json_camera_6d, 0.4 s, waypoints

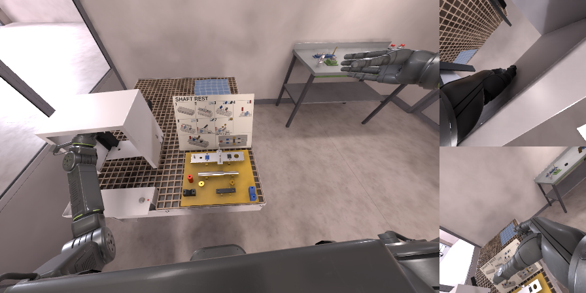R 302 -194 334, -89 -18 41, 44 -54 72, 81, tips 13 -10 103, 18 89 104, 3 90 105, -11 90 102, -24 88 86. L -489 -147 518, 2 -90 -43, -3 43 -90, 23, tips 51 -79 69, 27 -111 91, 5 -119 96, -18 -109 93, -37 -89 83. Base. Camera 1598, 0 -61 -79
{"right": {"position": [0.302, -0.194, 0.334], "rotation": [-0.088, -0.823, -0.562, 0.439, -0.538, 0.719], "gripper": 0.081, "thumb": [0.013, -0.010, 0.103], "index": [0.018, 0.089, 0.104], "middle": [0.003, 0.090, 0.105], "ring": [-0.011, 0.090, 0.102], "little": [-0.024, 0.088, 0.086]}, "left": {"position": [-0.489, -0.147, 0.518], "rotation": [-1.000, -0.025, 0.018, -0.027, 0.433, -0.901], "gripper": 0.023, "thumb": [0.051, -0.079, 0.069], "index": [0.027, -0.111, 0.091], "middle": [0.005, -0.119, 0.096], "ring": [-0.018, -0.109, 0.093], "little": [-0.037, -0.089, 0.083]}, "base": [0.000, 0.000, 0.000]}

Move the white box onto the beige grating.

{"right": {"position": [0.304, -0.193, 0.333], "rotation": [-0.087, -0.821, -0.564, 0.438, -0.540, 0.719], "gripper": 0.081, "thumb": [0.013, -0.010, 0.103], "index": [0.018, 0.089, 0.104], "middle": [0.003, 0.090, 0.105], "ring": [-0.011, 0.090, 0.102], "little": [-0.024, 0.088, 0.086]}, "left": {"position": [-0.488, -0.167, 0.549], "rotation": [-1.000, -0.025, 0.019, -0.028, 0.451, -0.892], "gripper": 0.028, "thumb": [0.059, -0.072, 0.074], "index": [0.027, -0.108, 0.092], "middle": [0.005, -0.115, 0.098], "ring": [-0.018, -0.110, 0.092], "little": [-0.039, -0.094, 0.079]}, "base": [0.000, 0.000, 0.000]}
